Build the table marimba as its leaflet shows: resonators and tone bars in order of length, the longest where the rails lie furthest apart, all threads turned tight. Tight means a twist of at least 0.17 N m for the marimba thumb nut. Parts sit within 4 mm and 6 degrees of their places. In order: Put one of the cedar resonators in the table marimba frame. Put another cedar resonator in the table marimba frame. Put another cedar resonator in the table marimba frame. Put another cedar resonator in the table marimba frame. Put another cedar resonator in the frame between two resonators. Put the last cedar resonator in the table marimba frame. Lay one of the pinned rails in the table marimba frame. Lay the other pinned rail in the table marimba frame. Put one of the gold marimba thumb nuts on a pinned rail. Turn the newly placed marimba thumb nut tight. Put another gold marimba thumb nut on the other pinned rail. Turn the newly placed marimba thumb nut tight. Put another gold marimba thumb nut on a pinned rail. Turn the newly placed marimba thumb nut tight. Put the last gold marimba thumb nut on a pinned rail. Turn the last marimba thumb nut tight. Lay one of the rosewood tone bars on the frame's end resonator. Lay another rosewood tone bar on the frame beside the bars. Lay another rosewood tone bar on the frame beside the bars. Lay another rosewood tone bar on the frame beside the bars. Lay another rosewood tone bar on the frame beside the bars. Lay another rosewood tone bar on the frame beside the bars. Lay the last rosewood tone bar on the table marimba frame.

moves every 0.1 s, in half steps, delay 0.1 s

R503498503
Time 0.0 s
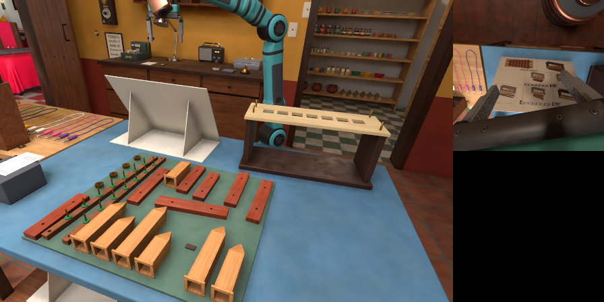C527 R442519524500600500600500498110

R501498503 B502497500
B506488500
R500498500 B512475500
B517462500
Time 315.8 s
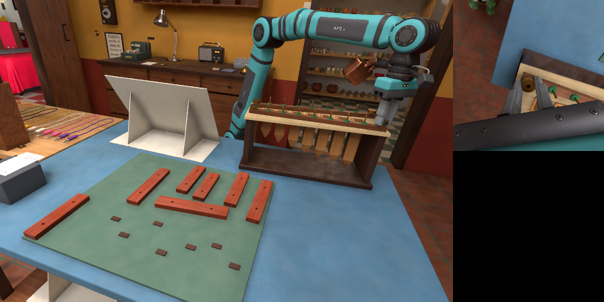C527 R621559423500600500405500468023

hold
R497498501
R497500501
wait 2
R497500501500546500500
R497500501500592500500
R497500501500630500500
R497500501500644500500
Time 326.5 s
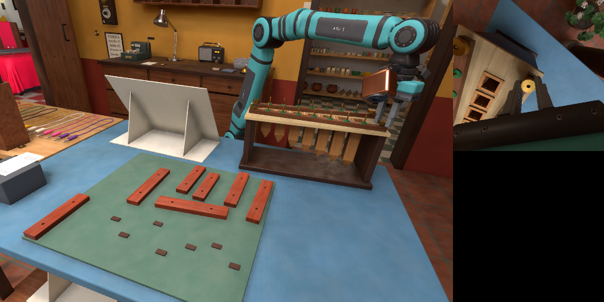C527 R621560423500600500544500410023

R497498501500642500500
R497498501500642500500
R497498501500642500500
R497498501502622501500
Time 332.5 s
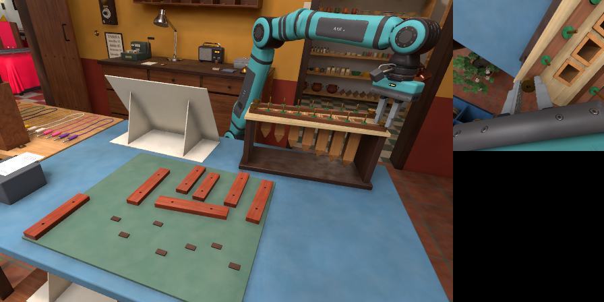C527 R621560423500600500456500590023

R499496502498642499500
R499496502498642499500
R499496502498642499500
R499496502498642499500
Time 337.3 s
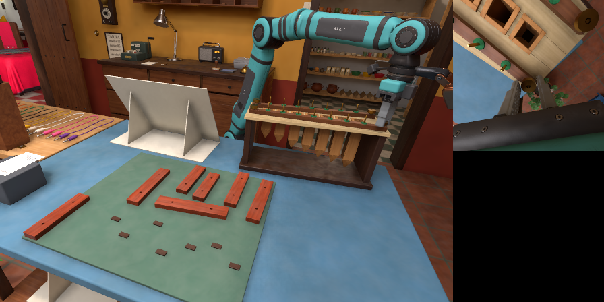C527 R621560423499600500571500570030

R497496501500358500500
R499496502500358500500
R499498502500358500500
R499498502501358498500
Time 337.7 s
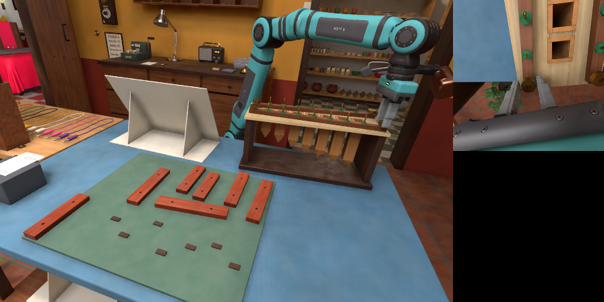C527 R621560423500600500499500600030

R497498503501356498500
R497496501500356500500
R497496501500358500500
R499496502499358502500
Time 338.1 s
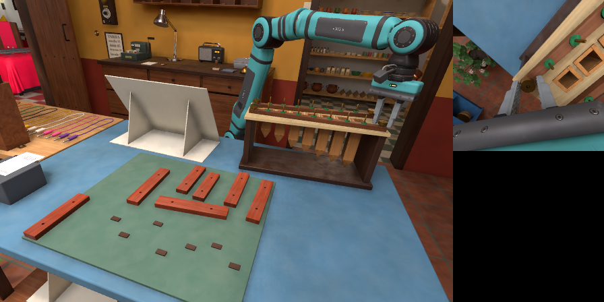C527 R621560423500600499427501568030

R499498502502366501500
R499498504501402503500
hold
R497498501500480500500
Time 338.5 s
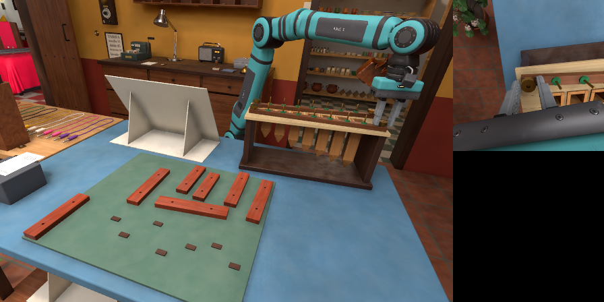C527 R621560423500600500400500506030

R497496501
hold
hold
hold
R499498504500502500494
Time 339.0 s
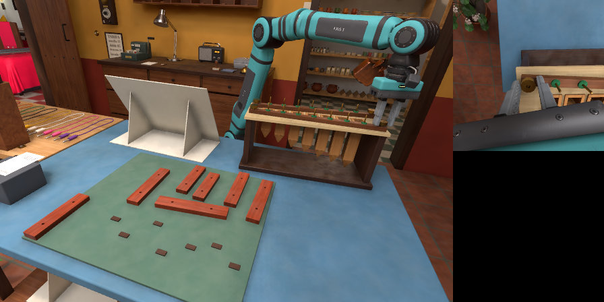C527 R621560423500600500400500501030

hold
hold
R497496501500500500494
hold
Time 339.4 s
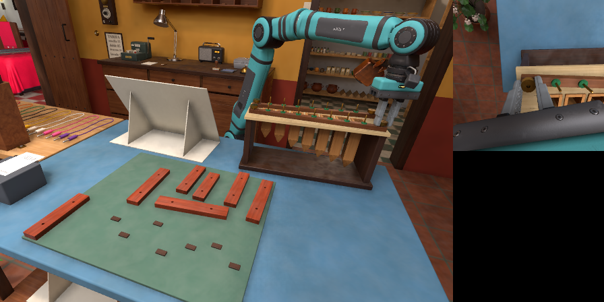C527 R621560423500600500400500502023

R497496501500500500494
R497496501500524500500
R497496501500566500500
R497496501500608500500
R497496501500632500500
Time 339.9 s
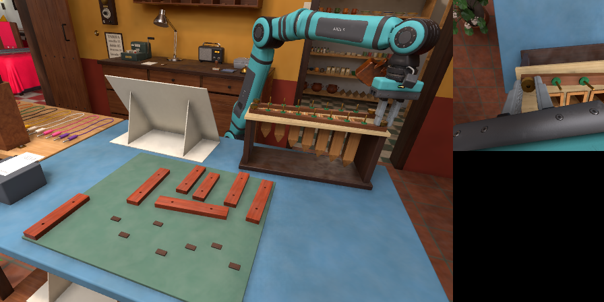C527 R621560423500600500401500513023

R497496503500640500500
R497496503500642500500
R497496503500642500500
R497496503500644500500
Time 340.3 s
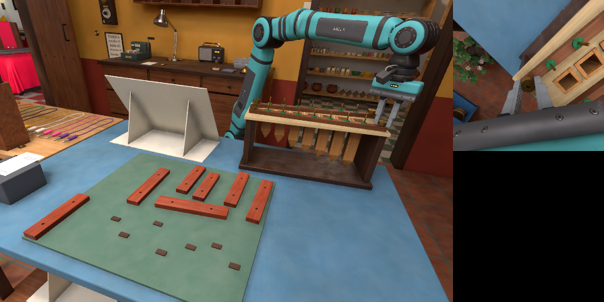C527 R621560423500600500437500577023

R497496503500644500500
R497496503500644500500
R497496503500644500500
R497496503500644500500
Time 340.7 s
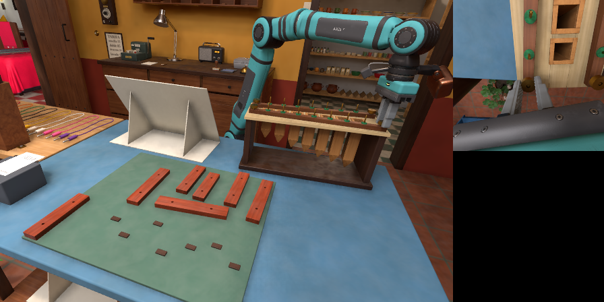C527 R621560423500600500512500599023

R497496503500644500500
R499496504500642500500
R499496504500642500500
R499496504500642500500
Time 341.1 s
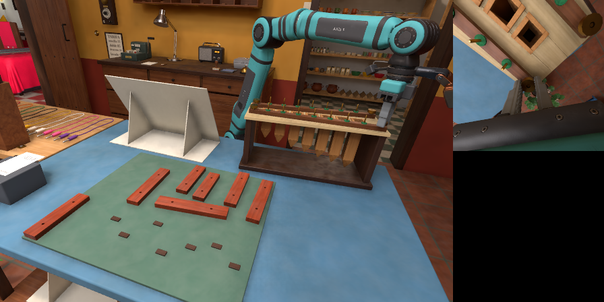C527 R621560423500600500580500560023

R499496504500644500500
R499496504500644500500
R499496504500644500500
R499496504500644500500
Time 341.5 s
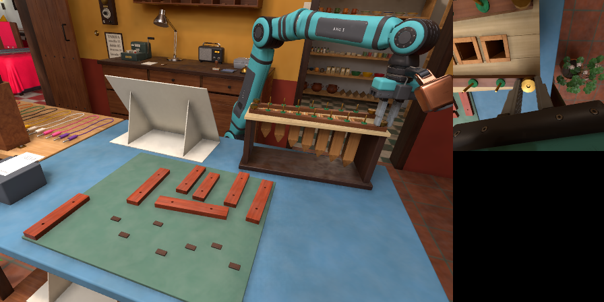C527 R621560423500600500599500484023

R499496504500644500500
R499496504500644500500
R499496504500642500500
R499496502500642500500
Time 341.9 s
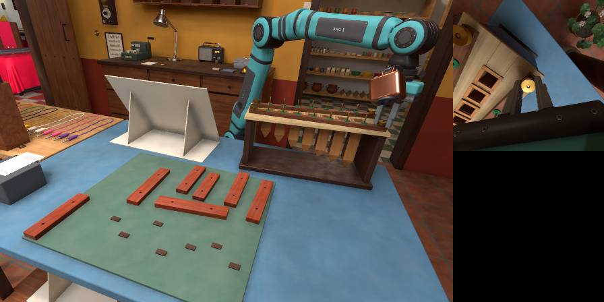C527 R621560423500600500556500417023

R499496502500642500500
R499496502501644498500
R499496502501644498500
R499496502501630498500
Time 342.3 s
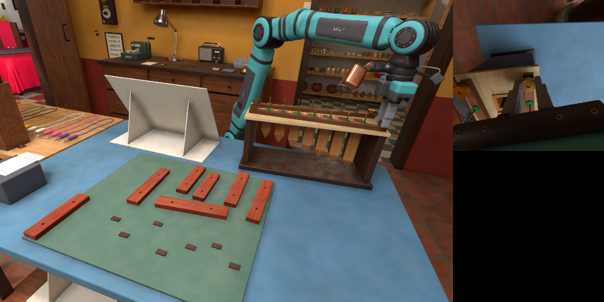C527 R621560423500600500480500402023

R499496502501590498500
hold
hold
hold
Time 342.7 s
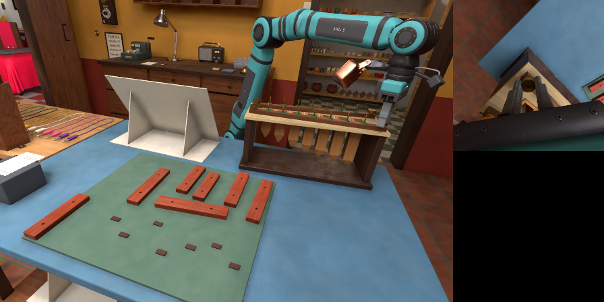C527 R621560423500600500429500429023

hold
R499496502500500500510
R499496502500500500507
R499496502500498500500
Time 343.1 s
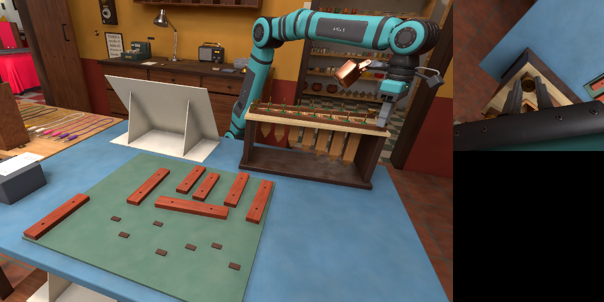C527 R621560423500600500428500431029

R497498501501466498500
R497498501501422498500
R497498501500384500500
R499496504500364500500
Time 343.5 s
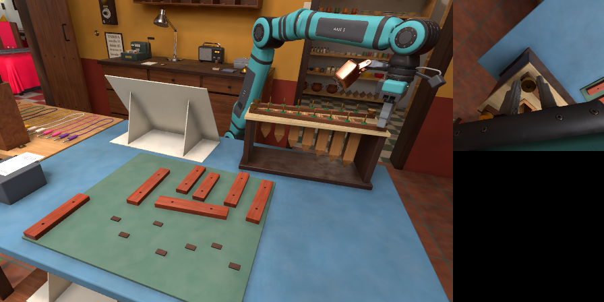C527 R621560423500600500439500421030

R499496504498358499500
R499496504498356499500
R497496503498356499500
R497498501498356499500
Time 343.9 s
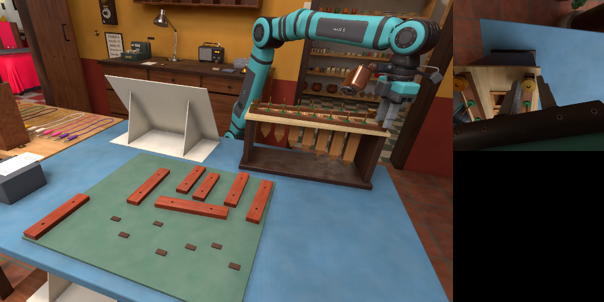C527 R621560423500600500513500401030

R497498501500356500500
R497498501500356500500
R499496502500356500500
R499496504498356499500
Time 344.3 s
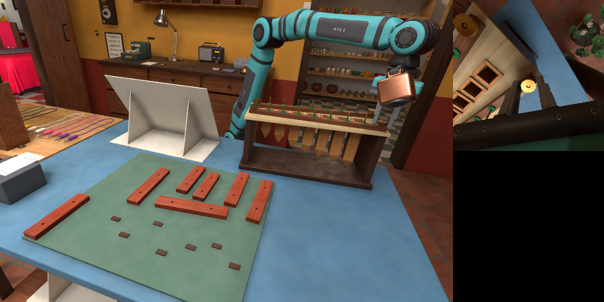C527 R621560423500600501581501441030

R499496504499356497500
R497496503499356497500
R497498501501356498500
R497498501500356500500
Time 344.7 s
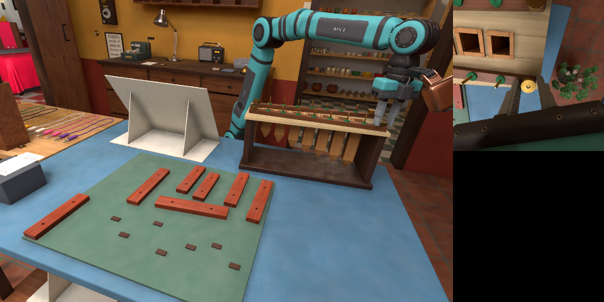C527 R621560423500600500598500519030

R497498501500356500500
R497496501500356500500
R497496503501356498500
R499496502501356498500
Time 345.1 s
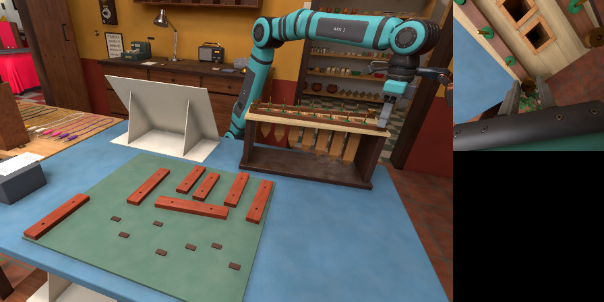C527 R621560423499600500554501584030

R499498502501356498500
R499498502500356500500
R497498501500356500500
R497496503500384500500
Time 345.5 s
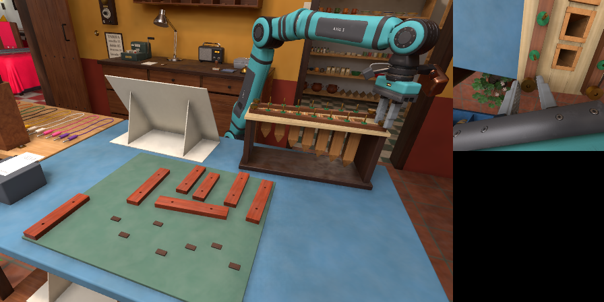C527 R621560423500600500475500597030

R497496503502428501500
hold
hold
hold
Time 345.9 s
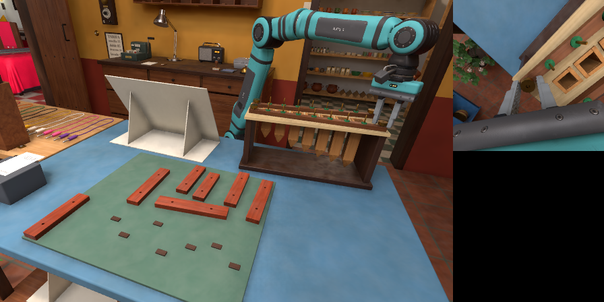C527 R621560423500600500431500572030

hold
R499496502500500500494
hold
R497498501498500499494
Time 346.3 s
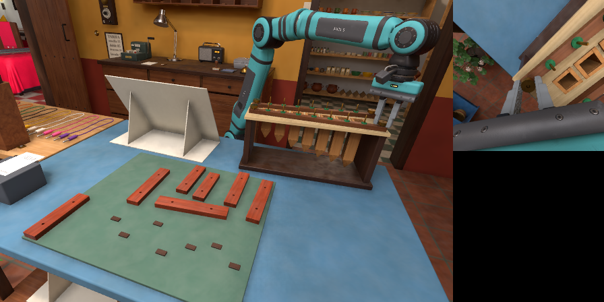C527 R621560423500600500430500572024

hold
R497498503500512500494
R497498503500552500500
R499498504500596500500
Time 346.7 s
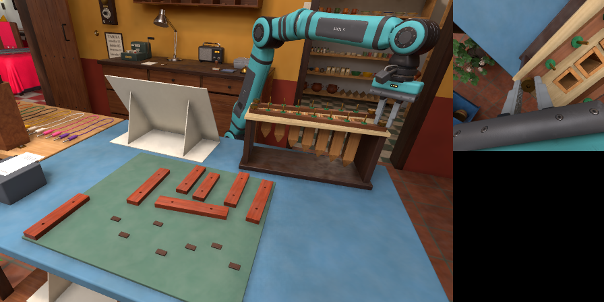C527 R621560423500600500432500574023

R499498504500628500500
R499498504500642500500
R499498504500648500500
R499498504500648500500
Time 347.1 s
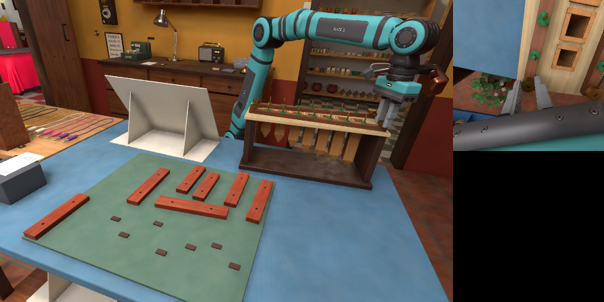C527 R621560423500600500494500600023

R499498504500648500500
R499498504500648500500
R499498504500650500500
R499498502500650500500
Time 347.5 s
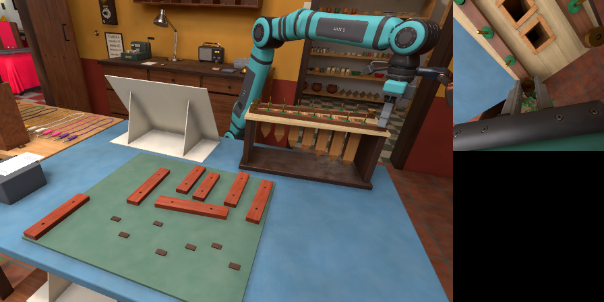C527 R621560423500600500570500571023

R499498502500650500500
R499498502500648500500
R499498502500648500500
R499498502500648500500
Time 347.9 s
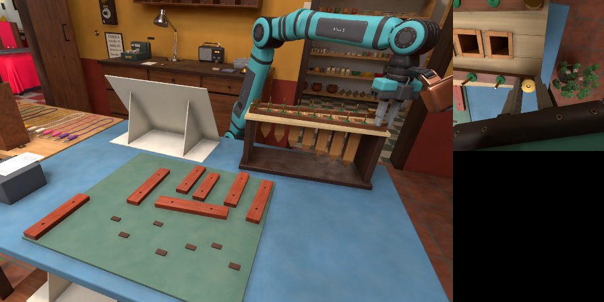C527 R621560423500600500600500496023

R499498502500648500500
R499498502500648500500
R499498502500650500500
R499498502500640500500
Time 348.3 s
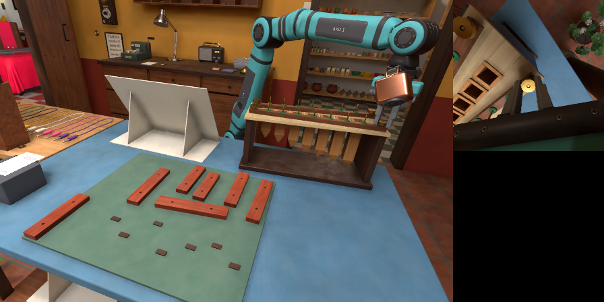C527 R621560423500600500565500424023

R499498502500600500500
hold
hold
hold
